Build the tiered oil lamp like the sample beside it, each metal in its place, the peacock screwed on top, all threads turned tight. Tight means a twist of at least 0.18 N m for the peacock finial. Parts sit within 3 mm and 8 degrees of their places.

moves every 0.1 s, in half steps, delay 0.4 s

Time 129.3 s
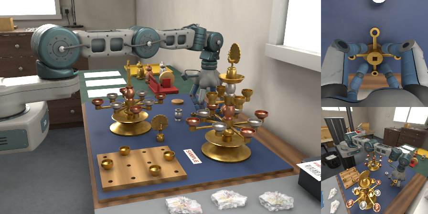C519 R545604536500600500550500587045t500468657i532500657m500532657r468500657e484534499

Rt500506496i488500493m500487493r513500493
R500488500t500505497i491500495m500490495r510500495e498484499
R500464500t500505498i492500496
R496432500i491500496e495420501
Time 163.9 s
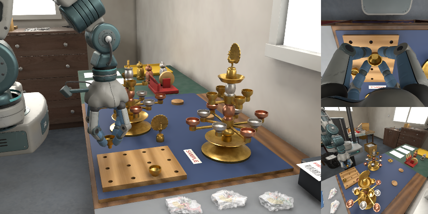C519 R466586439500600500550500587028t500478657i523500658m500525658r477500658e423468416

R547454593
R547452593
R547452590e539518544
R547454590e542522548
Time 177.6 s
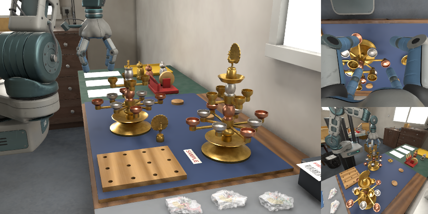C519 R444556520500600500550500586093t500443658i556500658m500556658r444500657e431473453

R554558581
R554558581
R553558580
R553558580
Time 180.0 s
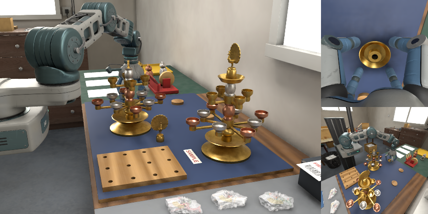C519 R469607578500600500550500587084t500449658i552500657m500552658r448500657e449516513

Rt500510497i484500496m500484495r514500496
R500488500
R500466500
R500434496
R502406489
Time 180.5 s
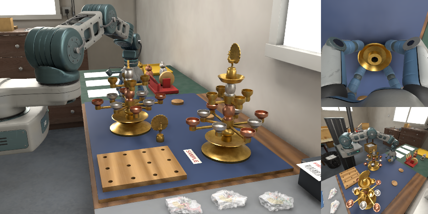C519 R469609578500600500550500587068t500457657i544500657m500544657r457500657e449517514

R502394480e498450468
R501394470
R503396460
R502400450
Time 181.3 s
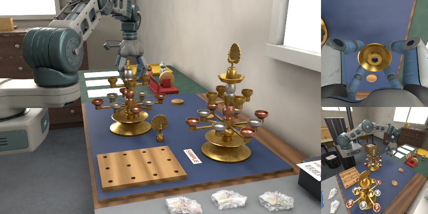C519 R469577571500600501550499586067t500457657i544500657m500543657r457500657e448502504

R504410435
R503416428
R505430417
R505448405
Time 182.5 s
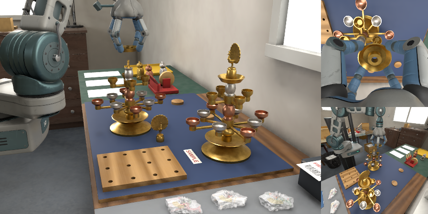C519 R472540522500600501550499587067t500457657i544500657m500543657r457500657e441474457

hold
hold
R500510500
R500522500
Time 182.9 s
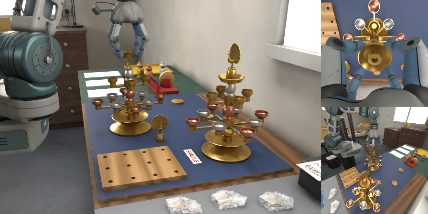C519 R472543511500600500550500587067t500457657i544500657m500543657r457500657e438472447

R501530498
R500532500
R500530500
R500524500
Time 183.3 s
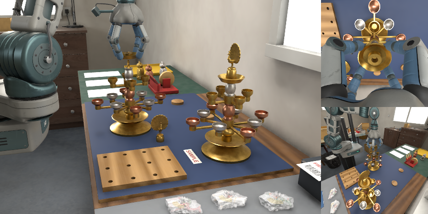C519 R472545511500600500550500587067t500457657i544500657m500543657r457500657e438472447

R501514498
hold
hold
Rt500506499i489500497m501489498r510500498
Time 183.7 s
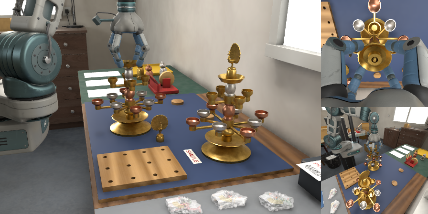C519 R472552511500600500550500587067t500457657i544500657m500543657r457500657e438473448

Rt500502499i496500499m500496499r503500499
Rt500499500i501500500m500501500r499500500
Rt500497500i503500500m500503500r497500500
Rt500495500i505500500m500505500r495500500
Rt500491500i509500500m500509500r491500500
Rt500493500i507500500m500507500r493500500
Ri504500500m500504500
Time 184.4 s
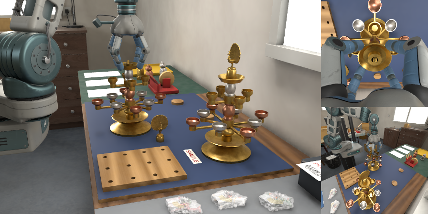C519 R472553510500600500550500587071t500456657i545500657m500545657r455500657e439473448

R500498500
R500478500
R501458498500498500500t500505500i495500500m500495500r505500500
R509454489500488500500
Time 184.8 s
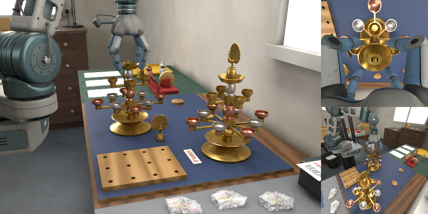C519 R472553510500600500550500587086t500447657i553500657m500553657r448500657e438473448

R522462478500474500500t500505500i495500500m500495500
R538476462500456500500i496500500m500496500r504500500
R550490451500442500500t500506499i491500498m500491498r509500498e505504480
R554506444500434500500t500502500i497500500m500497500r503500500e509508477
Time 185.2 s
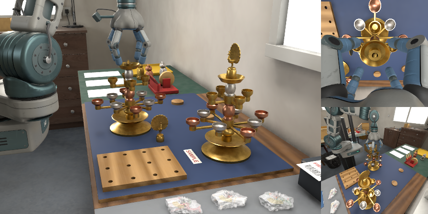C519 R473547510500600500549500587083t500449657i551500657m500551657r449500657e438472448

R554518444500430500500t500499500i502500500m500502500r498500500
R551534449498428499500t500497501i504500501m500504501r496500501
R548548454498426499500
R544558456501426498500
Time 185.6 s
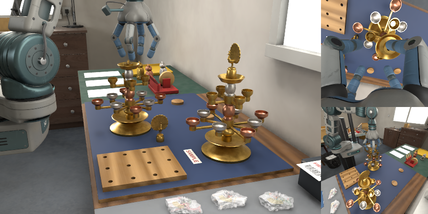C519 R480543503500600500522500597073t500454657i546500657m500546657r454500657e439472443

R540570459501428498500
R535582465501432498500
R525594473498436499500
R515598483498448499500e523530511
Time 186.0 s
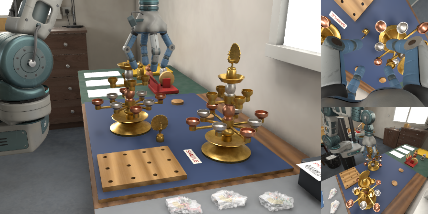C519 R492551491500600500464500593075t500452658i547500657m500547657r453500657e442473440

R506594494501460498500e521532512
R501574498501474498500
R499552502501482498500
R499526502
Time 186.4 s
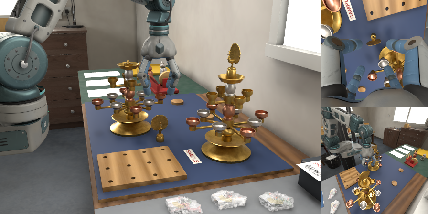C519 R499569484499600500425500566076t500452658i547500658m500547658r453500657e447477440

R500508500
hold
R500500500
hold
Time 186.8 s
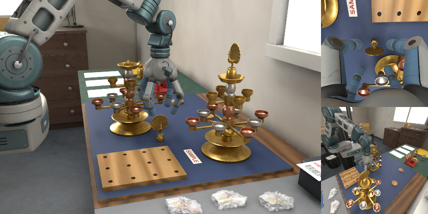C519 R499583484500600500414500551076t500452658i547500658m500547658r453500657e451482443

R500512500
R500534500500498500500
R502556501
R502570501498498499500
R499572502498498499500t500512500i488500500m500488500r512500500
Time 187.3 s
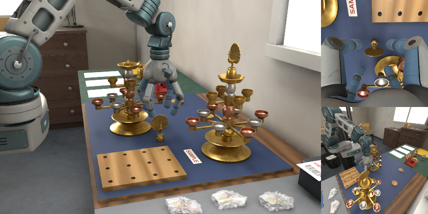C519 R499584484500600501414500551076t500452658i547500658m500547658r453500657e451483443

R499562502500498500500
R500552500t500513500i488500500m500488500r512500500
R500544500t500513500i487500500m500487500r512500500
R500532500t500512500i488500500m500488500r512500500
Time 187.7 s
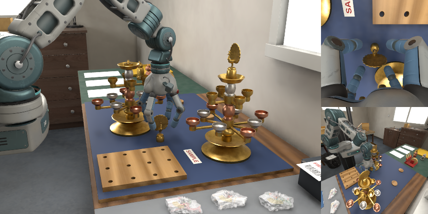C519 R499594484500600500413500550076t500452658i547500658m500547658r453500657e455487446

R500514500t500513500i487500500m500487500r512500500
Rt500513500i487500500m500487500r512500500
Rt500506500i492500500m500492500r511500500
R500500500t500500499i499500499m500499499r505500500
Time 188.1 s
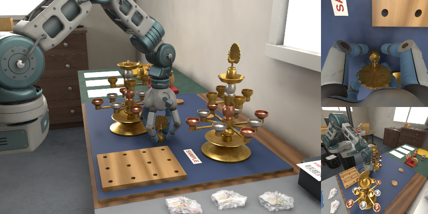C519 R499607484500600500413500549041t500471658i531500658m500531658r469500657e459492450

R500498500t500505497i494500496m500493496r504500497
R500478500t500509496i488500494m500488494r508500495e488494488
R500450500
R498420499
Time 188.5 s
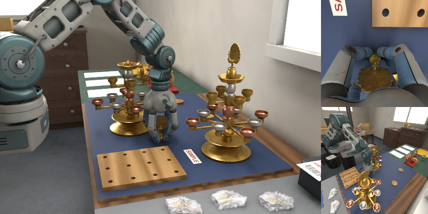C519 R499608484500600500413500549023t500480659i522500659m500522659r479500659e459493450

R500398500m500488495r509500496
R499388502t500509496i488500495m500486494r510500495
R498386503i487500494m500485493r511500494
R491390511499498502500t500510496i486500494r512500494
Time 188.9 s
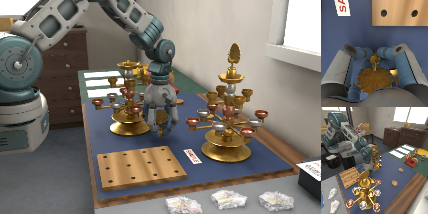C519 R499601484500600500413500549022t500481658i521500658m500522658r480500658e457491448

R483392520499496502500
R475396534500494500500
R467402543500492500500
R460410553499490502500
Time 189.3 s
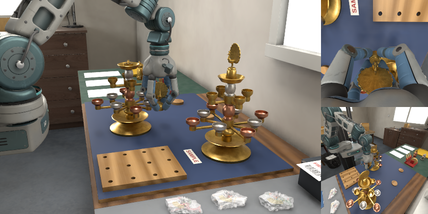C519 R499578484500600500413500549022t500481658i521500658m500522658r480500657e450481443

R455416557499488502500
R446424561499488502500
R437438563499488502500e486496520
R433460558500488500500e483500520
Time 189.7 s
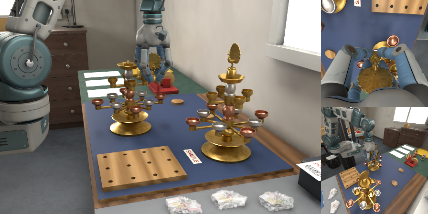C519 R493556492501600500411500545022t500481658i521500658m500522658r480500657e444475441

R435482548500490500500
R454502531
R475516518499496502500
R491514507
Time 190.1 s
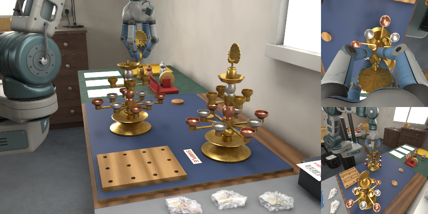C519 R483543503500600500407500538022t500481658i521500658m500522658r480500657e440472445

hold
R498500499
hold
hold
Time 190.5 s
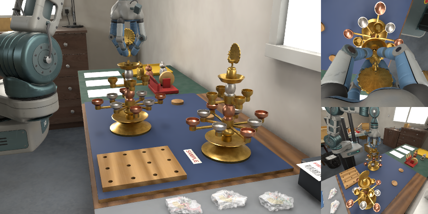C519 R472542510500600499406500533022t500481658i521500658m500522658r480500657e438472447

R503506499
R504514500
R504520500
R503522499
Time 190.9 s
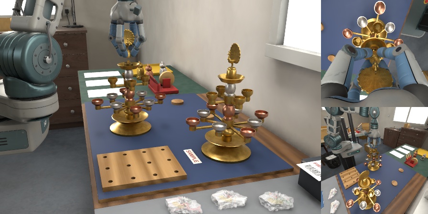C519 R472543510500600499406500533022t500481658i521500658m500522658r480500657e438472448

R499514497i486501493m501485493
Ri486501493m501485493r511501494
R501502498i486501494m501485493r511501495
Ri486501494m501485493r512501495
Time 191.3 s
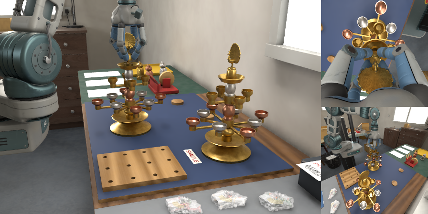C519 R473546511500600499405500533022t500481658i521500658m500522658r480500657e438473448

Ri487501494m501485493r512501495
R501502498500526500500i486501494m501485493r512501495
R500502500500570500500i486501494m501485493r512501495
R500502500500602500500i486501494m501485493r512501495
R500502500500614500500i486501493m501485493r512501494
R500502500500618500500i486501493m502485493r511501494
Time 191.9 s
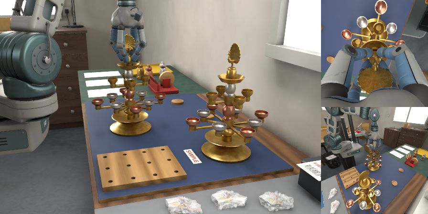C519 R473547511500600500405500533022t500481658i521500658m500522658r480500657e438473448

R499502502500618500500i486501493m502485493r511501494e497510498
R499502502500616500500i486501493m502485493r511501495
R499502502500616500500i486501493m502485493r511501495
R499502502500616500500i486501494m502485493r511501495
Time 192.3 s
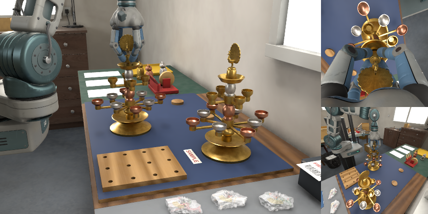C519 R473547510500600500443500582022t500481658i521500658m500522658r480500657e438472448

R499502502500616500500i486501494m502485493r511501495
R499502502500616500500i486501494m502485493r511501495
R499502502500614500500i486501494m502485493r511501495
R499502502500614500500i486501494m502485493r511501495
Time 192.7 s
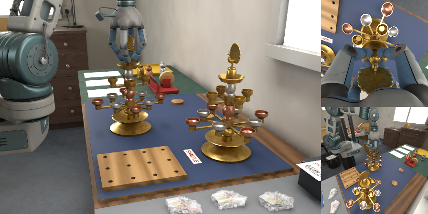C519 R472547510500600500524500597021t500481658i521500658m500521658r480500657e438474448

R502502501500616500500i486501494m502485493r511501495
R502502501500616500500i486501493m502485493r511501495e498506499
R501502503500616500500i486501493m502485493r511501495
R502502501501614498500i486502493m502485493r511502495
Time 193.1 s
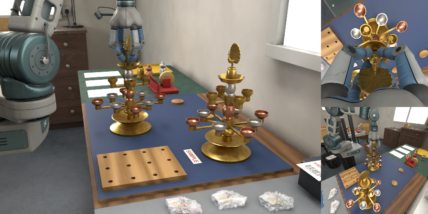C519 R472547510500600500588500547022t500481658i520500658m500522658r480500657e438473448

R502502501500614500500i486502494m502485493r511502495
R502502501500616500500i486502494m502485493r511502495
R502502501500616500500i486502494m502485493r511502495
R502502501500616500500i486502493m502485493r511502495e498508499
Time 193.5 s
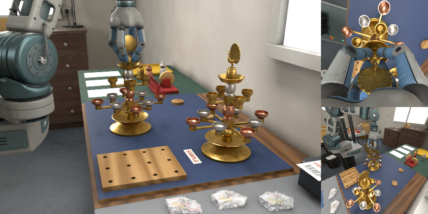C519 R472547511500600500597500475022t500481658i520500658m500522658r480500657e438474448

R502502501500616500500i486502493m502485493r511502495
R500502500500590500500i486502493m502485493r511502495
R500502500500544500500i486502494m502485493r511502495
R500502500500512500500t500509496i486502494m502485493r511502495
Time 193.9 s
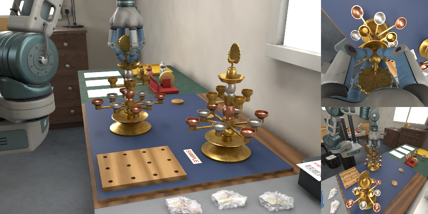C519 R472547511500600500546500411022t500481658i520500658m500522658r480500657e438474448

Ri486502494m502485493r511502495
Ri486502493m502485493r511502495
Rt500507497i489501495m501488495r508501496
Rt500502499i496500499m500496499r503500499
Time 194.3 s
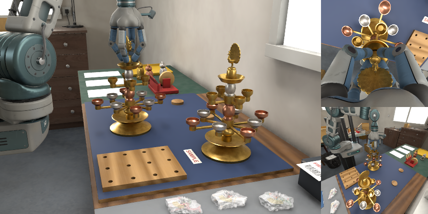C519 R472547511500600500476500403022t500481658i520500658m500522658r480500657e438474448

Rt500499500i501500500m500501500r499500500
Rt500497500i503500500m500503500r497500500
Rt500495500i505500500m500505500r495500500
Rt500491499i507500499m500507499r492500500
Rt500494499i504500499m500504499r496500500
Rt500498499m500501499
R500500500500494500500m500499500
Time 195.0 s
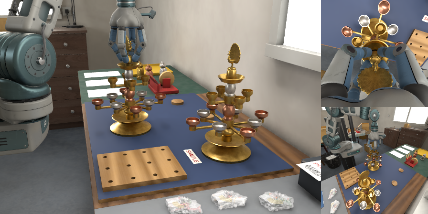C519 R472547511500600500475500403027t500479658i523500658m500524658r477500657e438474448

R500500500500464500500t500501500
R500500500500430500500m500499500
R500500500500402500500
R500500500500388500500
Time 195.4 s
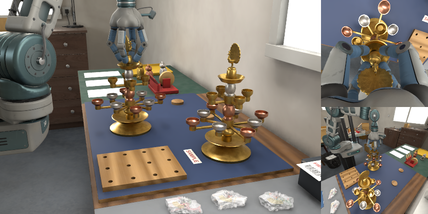C519 R472547511500600500476500403037t500472657i527500657m500529658r472500657e438475448

R501500498500384500500
R500500500500382500500e498504499
R500500500500382500500
R500500500500382500500
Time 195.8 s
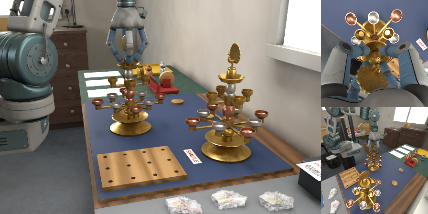C519 R472547511500600500520500402036t500473657i527500657m500528658r472500657e438474448

R500500500500382500500
R500500500500382500500
R501500498500382500500
R501500498500382500500
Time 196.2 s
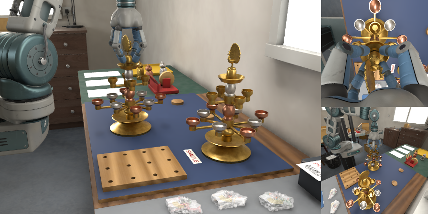C519 R472547511500600500592500461036t500473657i527500657m500528658r472500657e438474448

R500500500500382500500e501504503
R500500500500382500500
R498500499500380500500
R500500500500380500500
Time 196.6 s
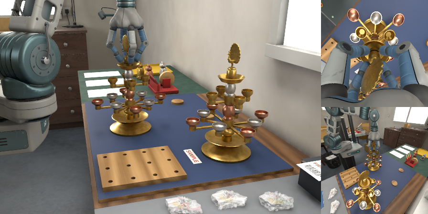C519 R472548511500600500590500545036t500473657i527500657m500528658r472500657e438473448

R500500500498382499500
R500500500498382499500
R499500502500382500500
R500500500500382500500e498504499
